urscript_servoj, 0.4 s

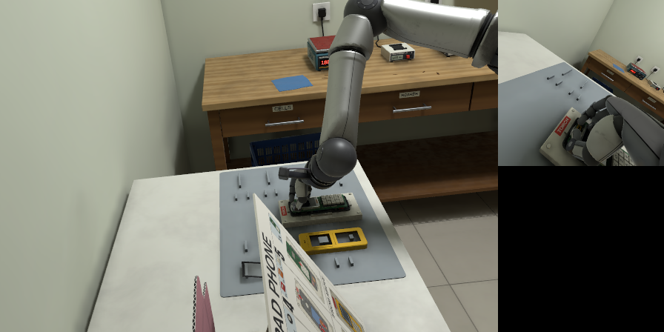R joints 112 45 34 112 62 80 -1, 464 -285 846, 33 -6 -94, -17 -99 0, 4, tips 14 27 90, 15 49 92, 6 37 56, -8 35 50. Torso joints 779. Base. Camera 696 491 1418, -16 -85 -50, -97 24 -9
servoj([1.9508, 0.7771, 0.5852, 1.9485, 1.0886, 1.3950, -0.0185])
rq_move(243)
set_thumb([0.014, 0.027, 0.090])
set_index([0.015, 0.049, 0.092])
set_middle([0.006, 0.037, 0.056])
set_ring([-0.008, 0.035, 0.050])
set_torso([0.779])
set_base([0.000, 0.000, 0.0000])

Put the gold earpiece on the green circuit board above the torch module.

servoj([2.0047, 0.8011, 0.5818, 2.0035, 1.1039, 1.4275, -0.0241])
rq_move(234)
set_thumb([0.014, 0.025, 0.090])
set_index([0.015, 0.052, 0.092])
